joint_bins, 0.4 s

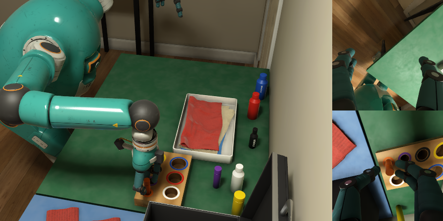R joints 97 106 -65 89 106 -89 -70, 486 -507 72, -1 4 -100, 17 98 3, 29, tips 0 -23 145, 12 23 146, -12 23 146. L joints 143 106 -77 127 -62 102 11, 381 307 203, 8 0 -100, 71 -71 6, 126, tips 0 75 145, 12 -74 146, -12 -74 146. Torso joints 299. Base. Camera 677 -1164 847, -16 77 -62, 98 21 0

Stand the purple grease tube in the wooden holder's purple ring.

134 128 135 125 128 115 128 61 128 128 128 128 128 128 128 128 128 128 128 128 128 128 128 128 255 128 128 128 128 128 128 128 128 128 128 128 128 128
